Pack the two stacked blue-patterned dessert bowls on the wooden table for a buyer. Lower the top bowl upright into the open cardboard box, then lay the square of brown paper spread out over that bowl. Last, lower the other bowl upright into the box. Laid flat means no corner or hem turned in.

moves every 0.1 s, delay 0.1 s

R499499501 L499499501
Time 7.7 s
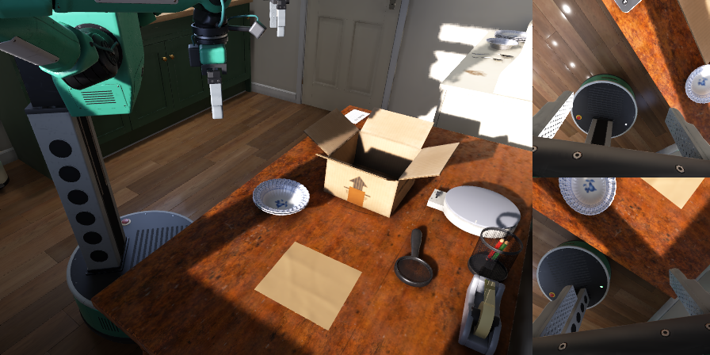C534 R474577431499600500516500401110e395515382 L509564539499600500516500401110e459523617

R499499500
R500502498500501500500
R501506494501502499500e502511494
R504511490502503499500e502520489 L498499501
R506517487503504498500e503529486
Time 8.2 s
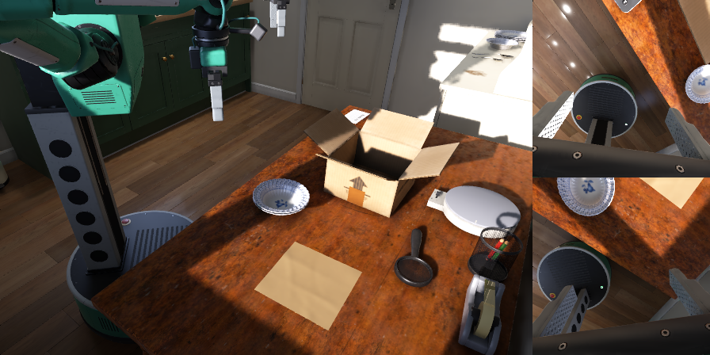C534 R475579429499600501515501401110e395516381 L509564539499600500516500401110e459523617

R508524485503505498500e505534485
R510530486503506499500e508541483
R513535488503506499500e513547484
R516541493503505499500e518552486
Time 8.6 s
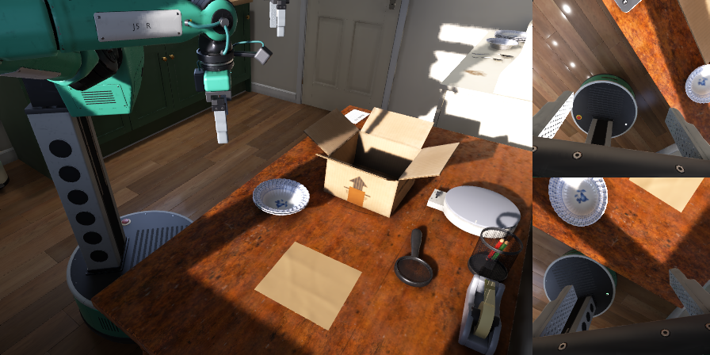C534 R478587424502600505509505401110e396530374 L509564538499600500516501401110e459523617

R518545499503504500500e523555489
R520548506502502500500e528555493
R522548513501501500500e532556496
R523547521500499500500
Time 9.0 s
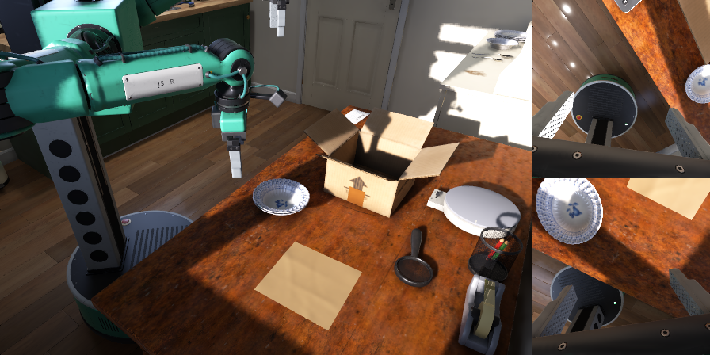C534 R486607422502599510502510401110e405552370 L509564538499600500516501401110e459523617

R524544527499498500500e541550507
R524541532498497499500e542543512
R524534535497496498500e542534515
R522530537496494498500e542531518
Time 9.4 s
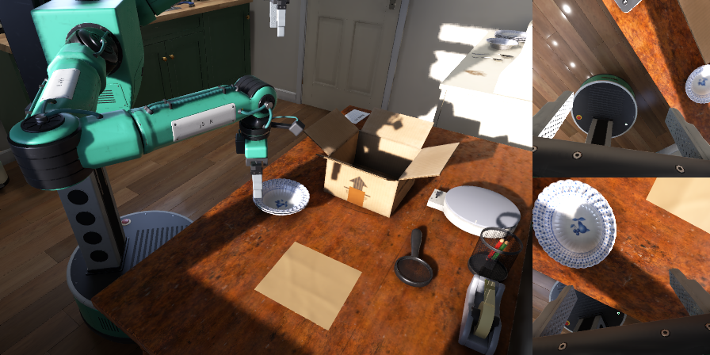C534 R497626432502600510504510401110e420572372 L509564539499600500516501401110e459523617

R519524535496494497500e537524518
R516519532496495497500e533518518
R513513527496496497500e528513516
R510509522497496497500e522510514
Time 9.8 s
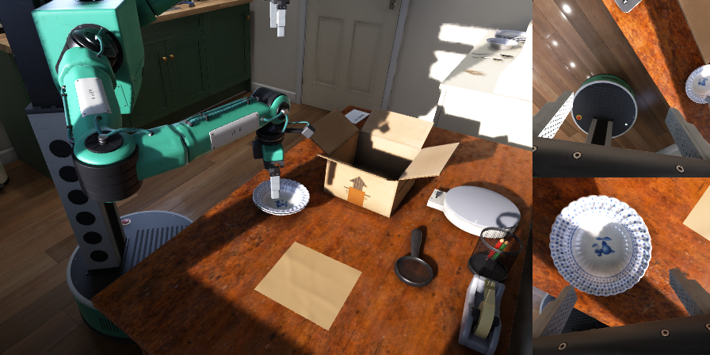C534 R505637446504600504512504401110e436582380 L509564539499600500516501401110e459523617

R507505515498497498500e515507510
R503502508e509503506
R500500503
hold
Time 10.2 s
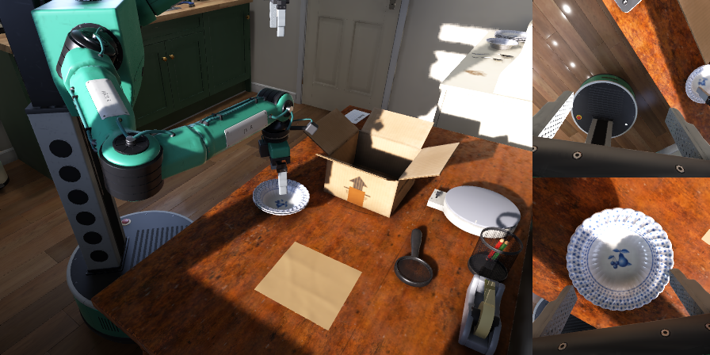C534 R509641453506600501517500401110e442584384 L509564539499600500516501401110e459523617

hold
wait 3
R498498501
hold
hold
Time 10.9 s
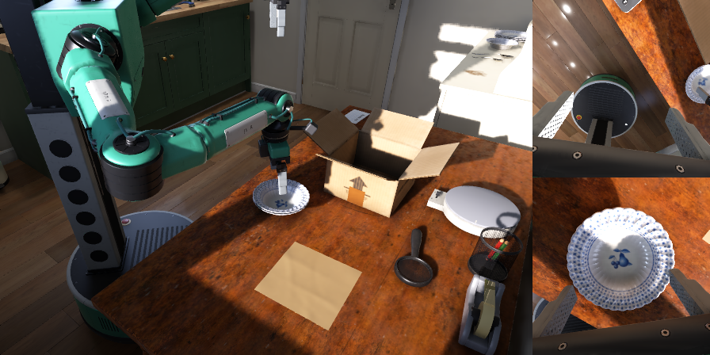C534 R509641453507600502517500401110e442584384 L509564539499600500516501401110e459523617

hold
R502508501500500500460
R504518501500500500460
R505528502499500500464
R505532502
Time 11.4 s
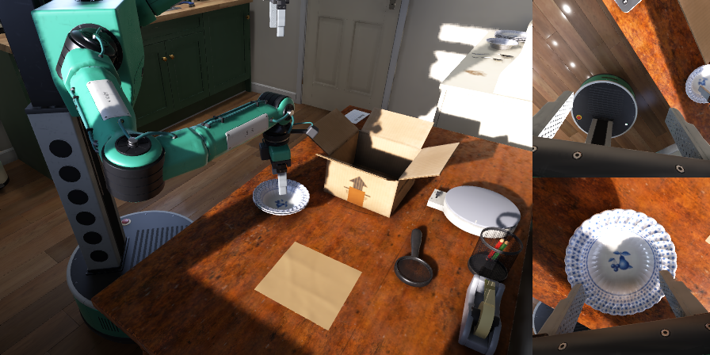C534 R510644453506600502517501401076e443586384 L509564539499600500516500401110e459523617

R503529501
R500521501500500499540
R499512501500500499540
R498505501500500500538
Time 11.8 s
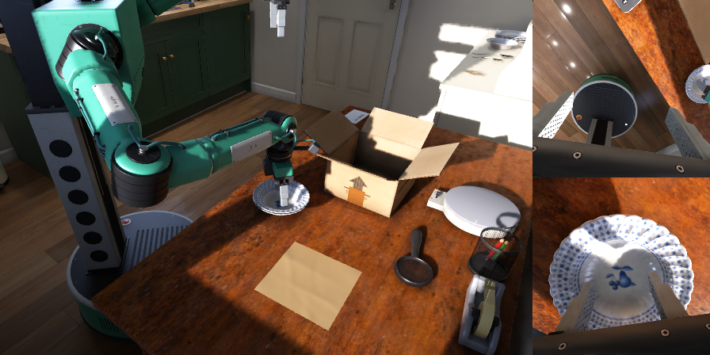C534 R511656453507600501516500401072e444590386 L509564539499600500516501401110e459523617

hold
R499500501500500500500
hold
hold
hold
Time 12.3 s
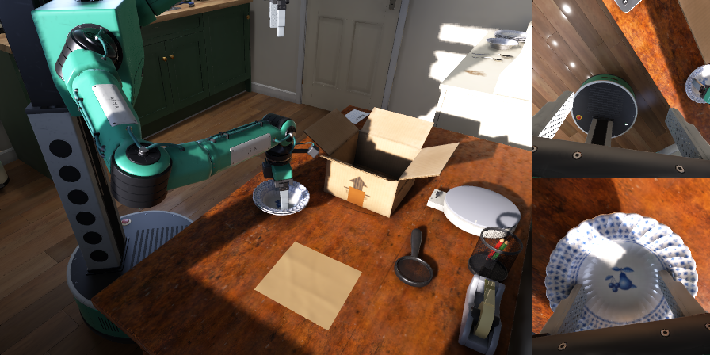C534 R511657453507600501516500401085e444591386 L509564539499600500516500401110e459523617

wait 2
R499492501
R499483501
R498470501
R495461502
R491453505
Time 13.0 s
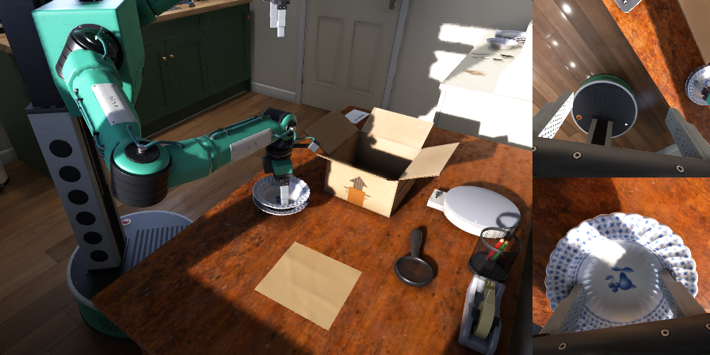C534 R511652454507600501516500401085e444589386 L509564539499600500516501401110e459523617

R488449509
R488446513e507486501
R492448516e513487505
R505451520
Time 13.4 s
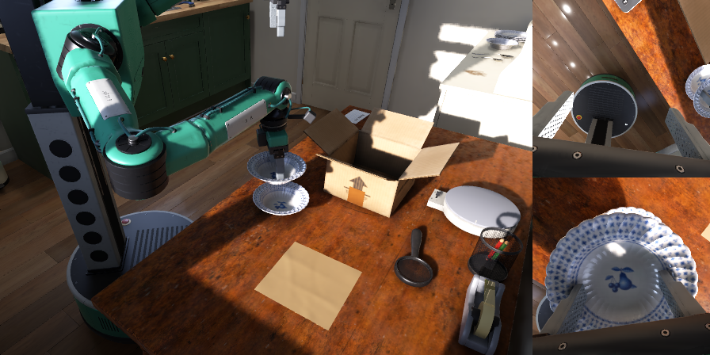C534 R507632456507600501516500401085e444583385 L509564539499600500516501401110e459523617

R519459523
R533470523
R543480520
R549488517
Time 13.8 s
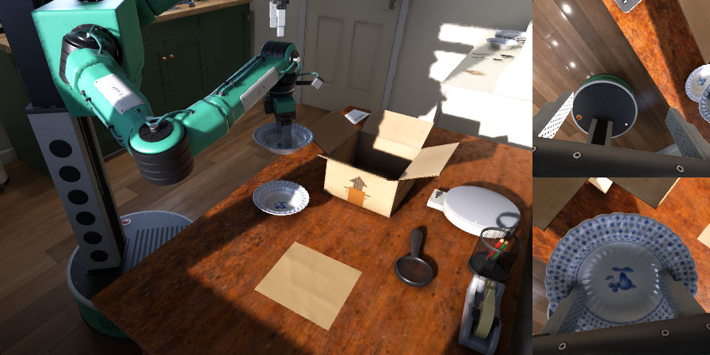C534 R514615465507600501517500401085e456581393 L509564539499600500516501401110e459523617

R551494515
R552499513
R552501512
R553503511e527495537
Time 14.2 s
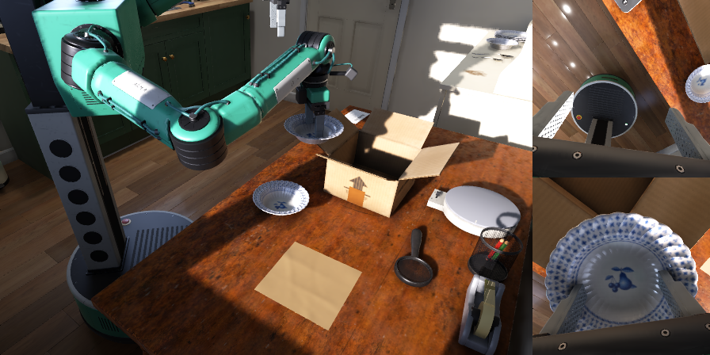C534 R535612471506600501517500401085e469582407 L509564539499600500516501401110e459523617

R553504510e526493539
R552505509500500499500e525494542
R552507508e525494547
R551507508e524491551
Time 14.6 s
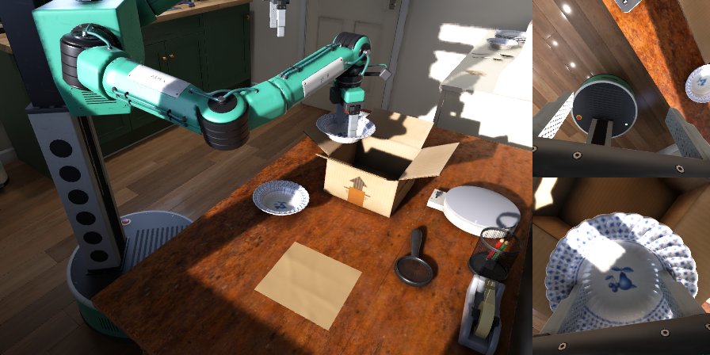C534 R558614475506600501517500401085e480580422 L509564539499600500516501401110e459523617

R546506507e522487552
R536504505
R524502503
R511500501
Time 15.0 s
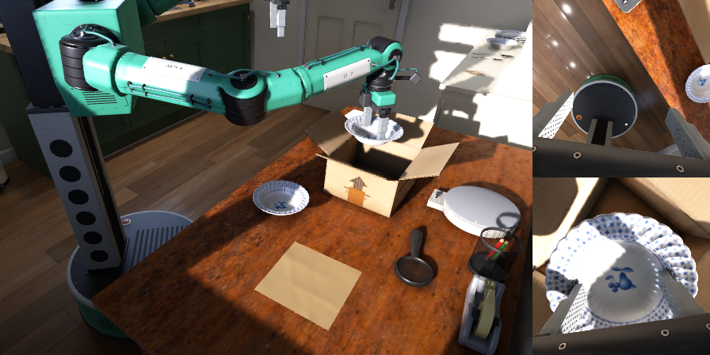C534 R577618478506600502516501401085e488575442 L509564539499600500516501401110e459523617

R503500500
hold
hold
hold
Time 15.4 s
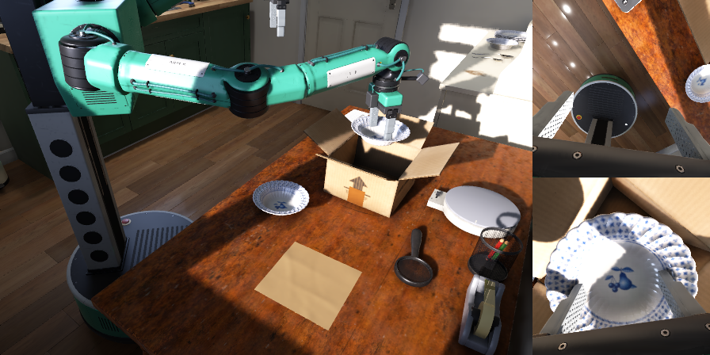C534 R581618479507600501516500401085e490574446 L509564538499600500516501401110e459523617

hold
hold
R499505500
R499514500
R499526500
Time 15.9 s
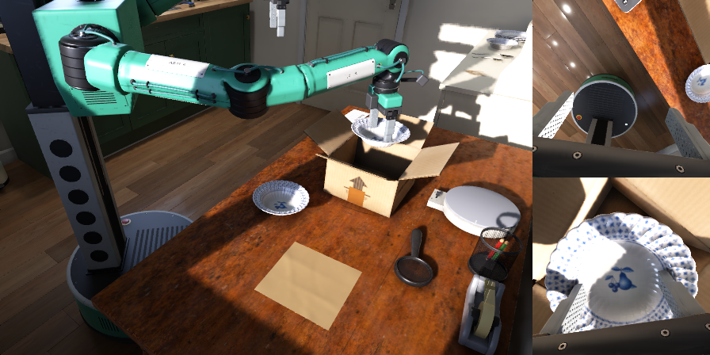C534 R581620478507600501516500401085e490574446 L509564539499600500516500401110e459523617

R499533500
R499537500
R498538501
R498539501
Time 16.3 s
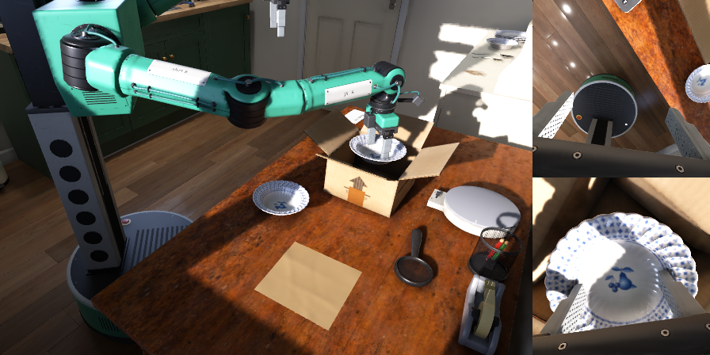C534 R581635478507600501516500401085e489581447 L509564539499600500516501401110e459523617

R498538501
R497536501
R497532500
R498522500
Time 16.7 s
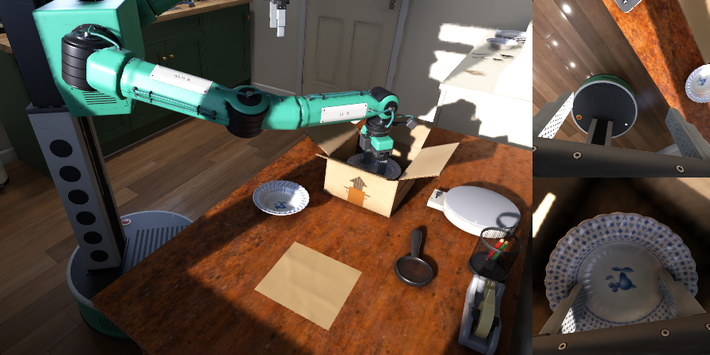C534 R581651478507600501516500401085e488589450 L509564539499600500516501401110e459523617

R498514501
R498507501
R498505500
hold
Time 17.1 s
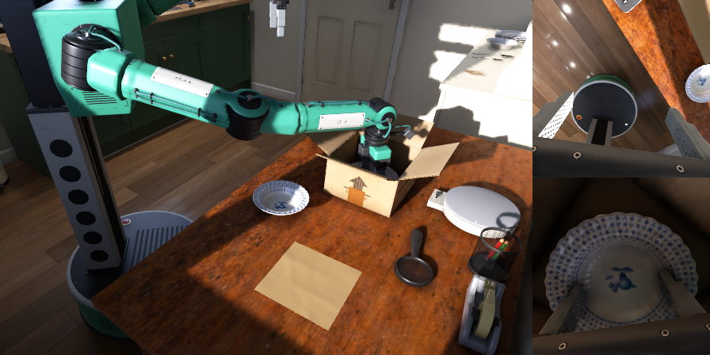C534 R581657478507600501516500401085e488592453 L509564539499600500516500401110e459523617

R498504500
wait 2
R498503500
R498501500
R498499500500500500490
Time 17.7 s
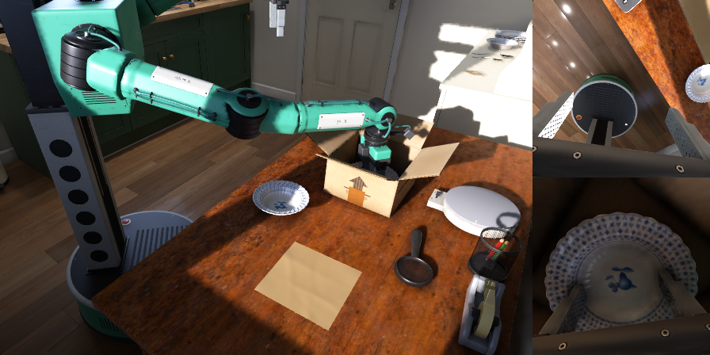C534 R581657478507600501516500401085e488592454 L509564539499600500516500401110e459523617

R498498500500500500490
R498498500500500500490
hold
hold
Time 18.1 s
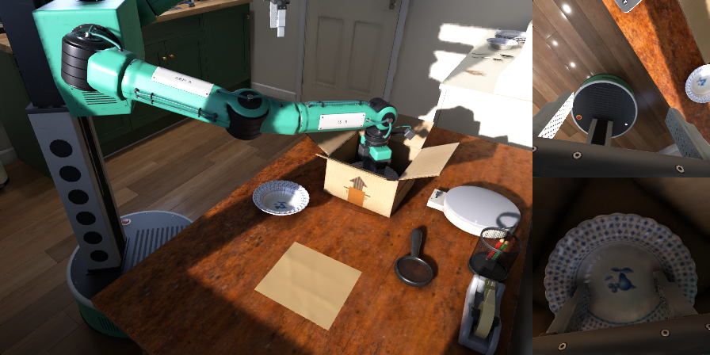C534 R581657478507600501516500401072e488592453 L509564539499600500516501401110e459523617

hold
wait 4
R497498501
hold
R497498500
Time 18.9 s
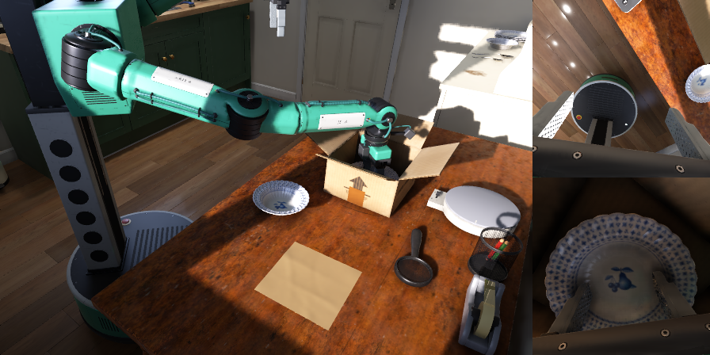C534 R581657478507600501516500401072e488592453 L509564539499600500516500401110e459523617

hold
hold
hold
R498489501e503492503
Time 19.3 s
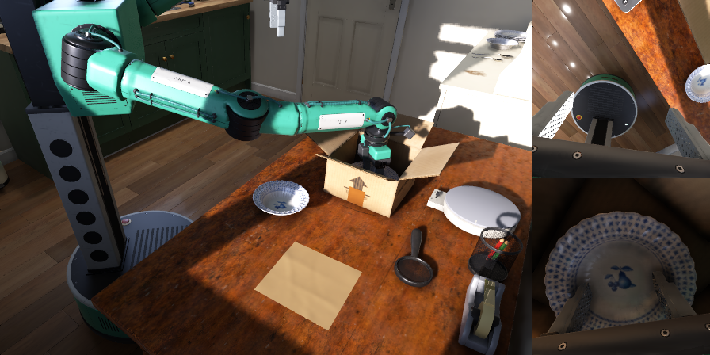C534 R581657478507600501516500401072e488592452 L509564539499600500516501401110e459523617

R498478501
R497462498
R494453495500500500538
R490447487
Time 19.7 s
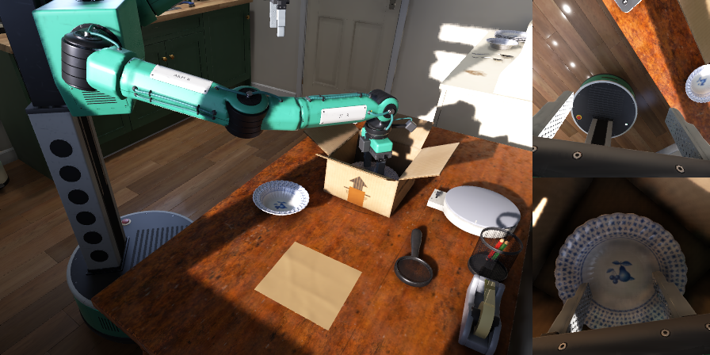C534 R581649478507600501516500401072e488588449 L509564539499600500516500401110e459523617

R485449480
R480455471500498500500e491486463
R477460466500495500500e488486460
R474467461500491501500
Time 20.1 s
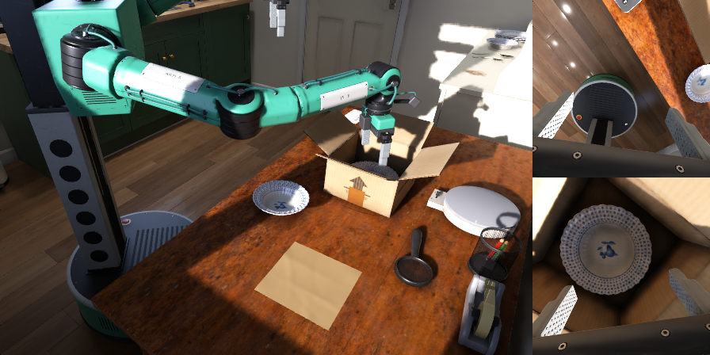C534 R577631472507600501517500401110e485582434 L509564539499600500516500401110e459523617

R472472457500488501500
R470478455500486501500
R469485453500486501500
R469491452500485501500
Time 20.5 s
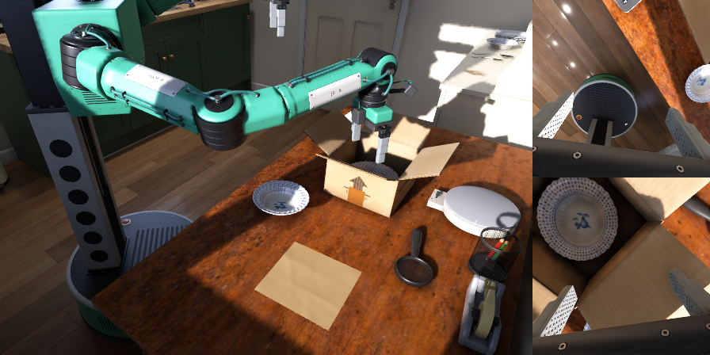C534 R565617452507600502533500406110e476578415 L509564539499600500516500401110e459523617

R468497452500485501500
R468502452500485501500
R469507453500485501500e469496468
R470512453499484500500e468496470
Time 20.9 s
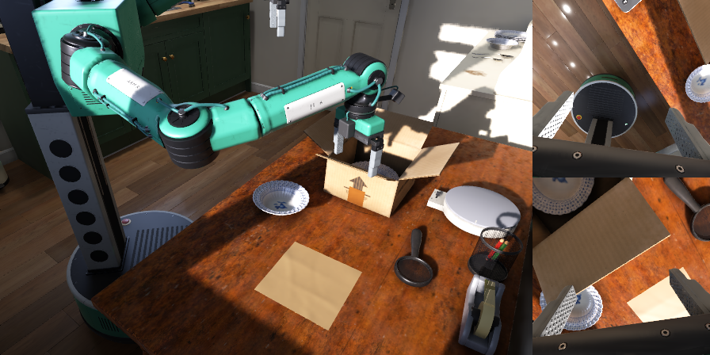C534 R552616432505600503552500415110e463578399 L509564538499600500516500401110e459523617

R470516454499484500500
R470520455500485501500
R472523456500486501500
R473526457500486500500
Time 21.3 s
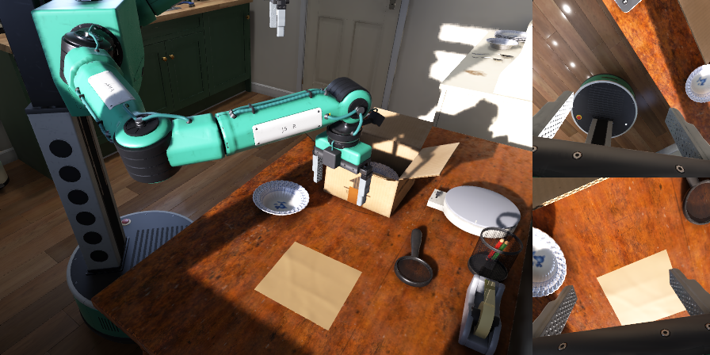C534 R540623412504600504570500429110e448577386 L509564539499600500516500401110e459523617

R473527459500487500500
R474527460499490500500
R476527464499494500500
R481522471500497500500
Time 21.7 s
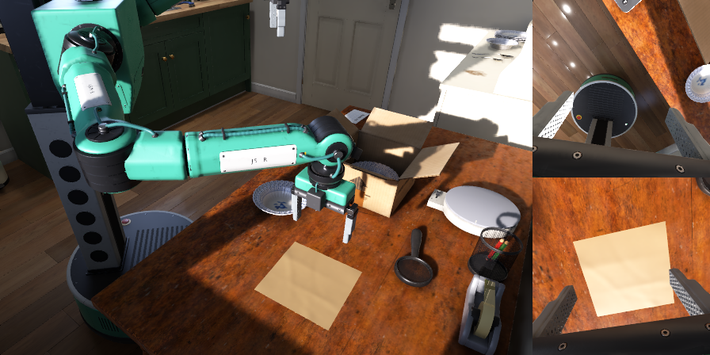C534 R529634394503600505582500443110e435576379 L509564538499600500516500401110e459523617

R487515480
R493506491
R497501498
hold
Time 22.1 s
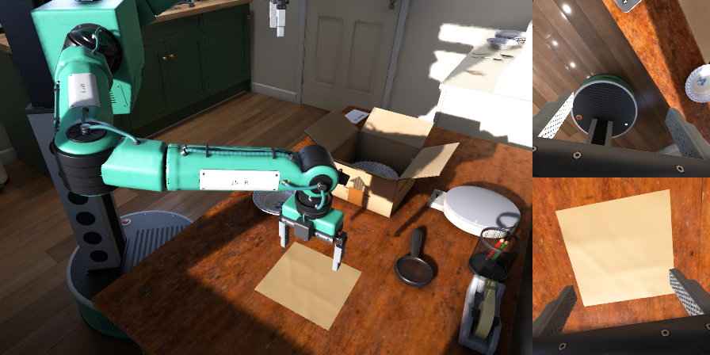C534 R524642385503600505584500445110e430576376 L509564538499600500516501401110e459523617

hold
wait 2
R500498501
hold
hold
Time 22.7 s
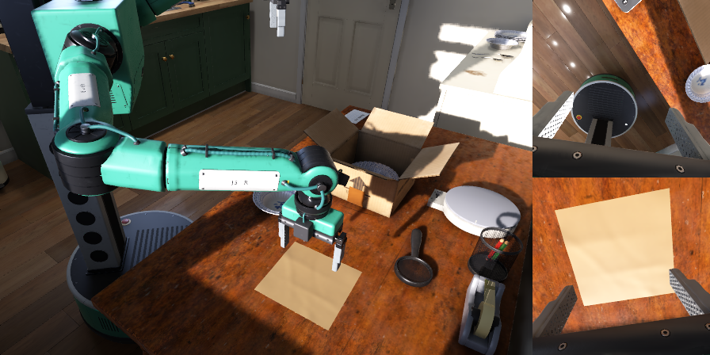C534 R524642385503600505583500445110e430576376 L509564539499600500516501401110e459523617

hold
R500506502
R501514504
R502525506
R503531506
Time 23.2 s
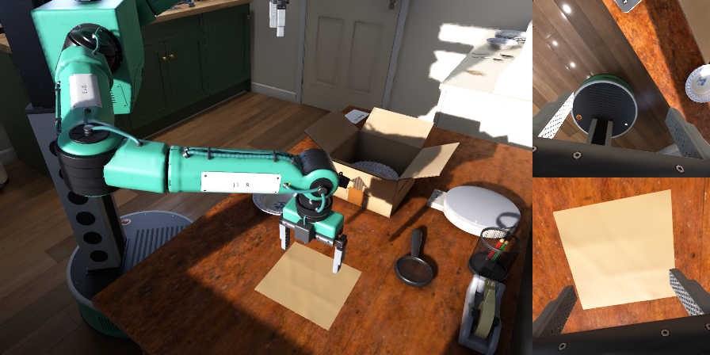C534 R524643386503600505583500445110e431577376 L509564539499600500516500401110e459523617

R503532506
R501527504500501500500
R499521502
R499515501
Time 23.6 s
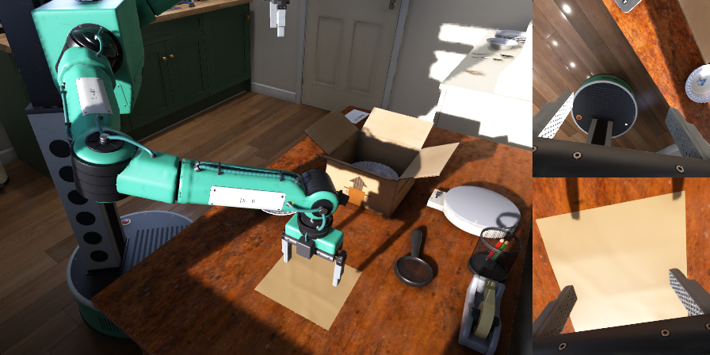C534 R526657388503600505583500445110e434581379 L509564539499600500516501401110e459523617

R499512501
R499511501e506502503
Re504500502
hold
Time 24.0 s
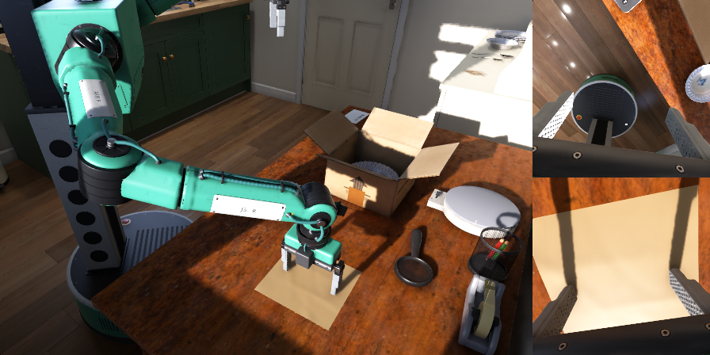C534 R526664388503600505583500444110e435583379 L509564539499600500516501401110e459523617

hold
R499501501499500500490
R499501501499500500490
R499501501500500500490
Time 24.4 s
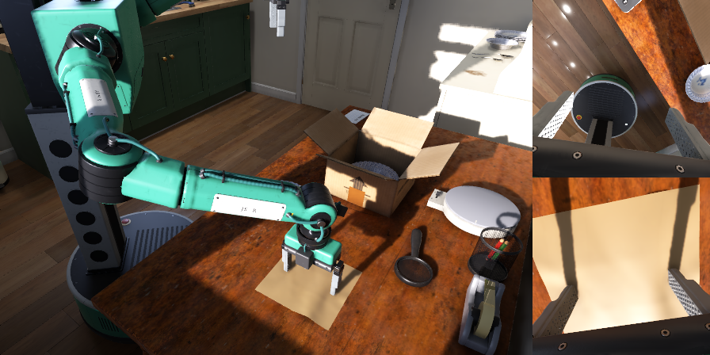C534 R526664388503600504583500444100e435583379 L509564539499600500516500401110e459523617

R499501500500500500490
R499501500500500500490
R499501501500499500490
R499501501500500499490
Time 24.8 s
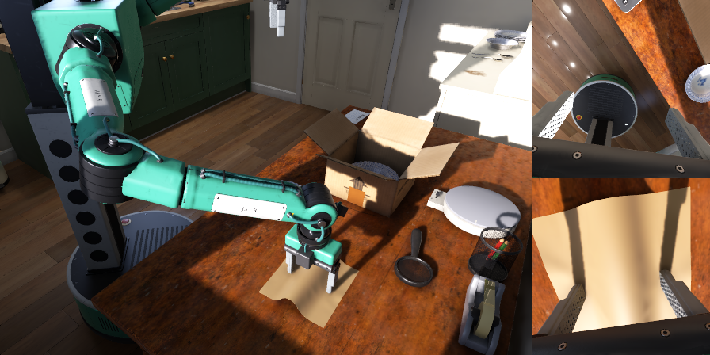C534 R526664388502600504583500444081e435583379 L509564539499600500516500401110e459523617

R498501501500500500493
R498501501500500500500
R499501501
R499501501500500500490
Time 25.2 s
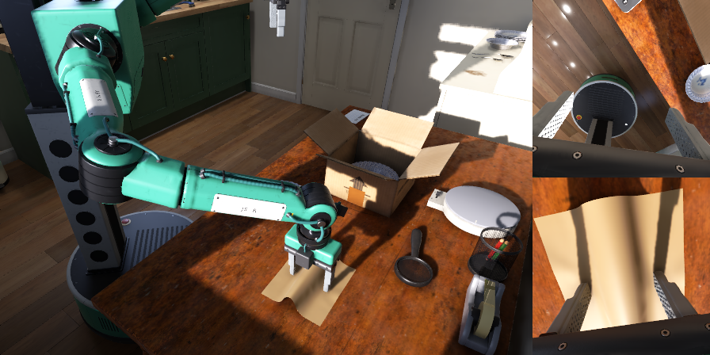C534 R526664388503600504583500444074e435583379 L509564539499600500516500401110e459523617

R499499501500500500490
R499497501500500500490
R499493501500500499490
R499488501500500499490
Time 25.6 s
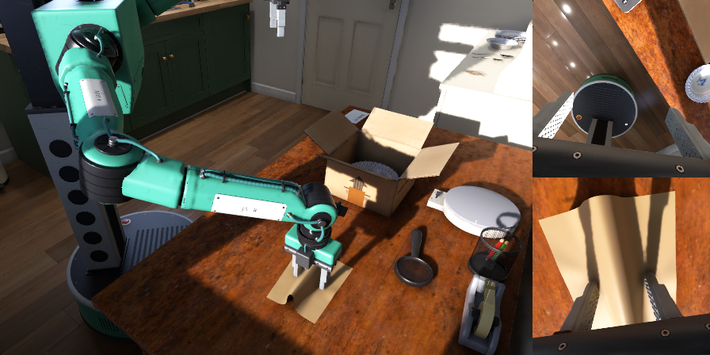C534 R526663388502600504583500444054e435583379 L509564538499600500516501401110e459523617

R499484501
R499479501500500500497
R499473501
R500465501
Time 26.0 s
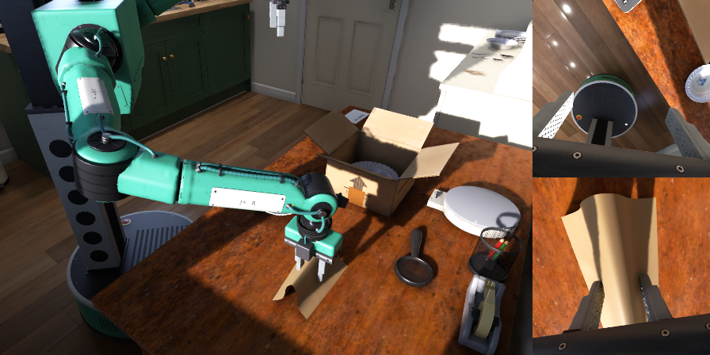C534 R526657388503600504583500444042e434581378 L509564539499600500516500401110e459523617

R502456505
R504448510
R508445515
R511446520500501500503
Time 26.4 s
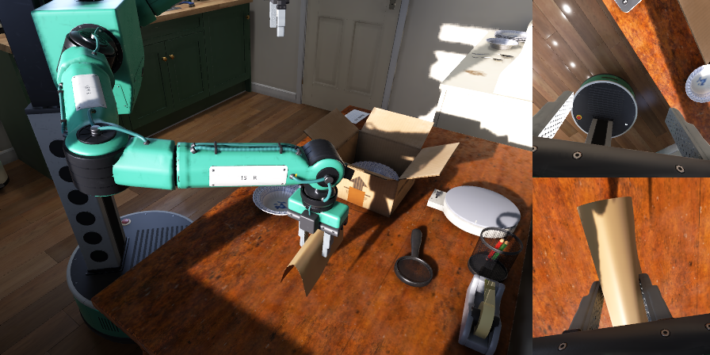C534 R527638390503600504583500444042e433577377 L509564539499600500516501401110e459523617

R514450525
R516453529
R519457533500501501497e531495517
R521460537
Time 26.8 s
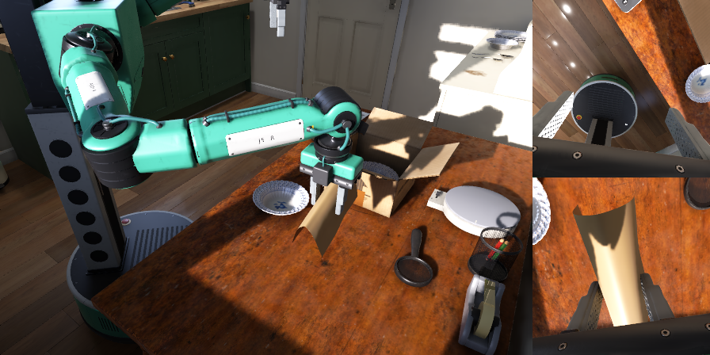C534 R534618401503600504583500444045e440575381 L509564539499600500516501401110e459523617

R523465540
R524470543
R525476544500501499500
R527480547
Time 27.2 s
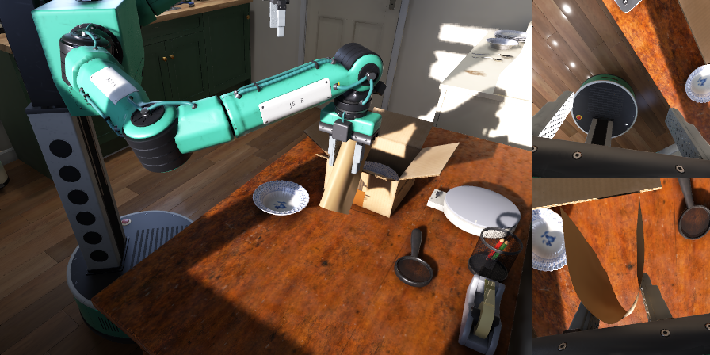C534 R543606415502600504582501443042e454573390 L509564539499600500516501401110e459523617

R527486548500501500503
R528492549
R528498549
R528503550500500499497e533496542
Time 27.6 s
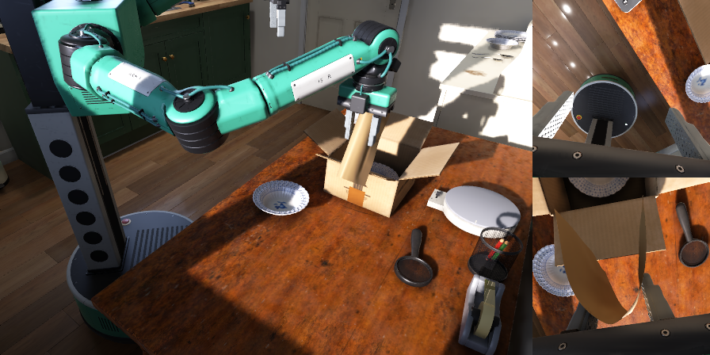C534 R556600437502600504581501442045e469572404 L509564539499600500516501401110e459523617

R527508549500501499500e528498542
R526512548500501499496e528499545
R526517547
R526520546500501500503
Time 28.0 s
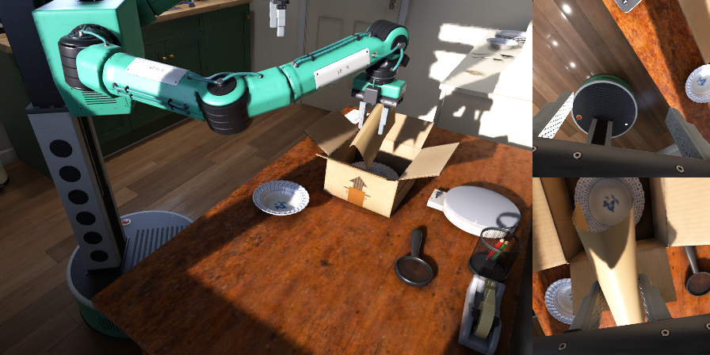C534 R567603455503600504581501441041e480571421 L509564539499600500516501401110e459523617

R525522544
R522521540
R516517532
R510511521
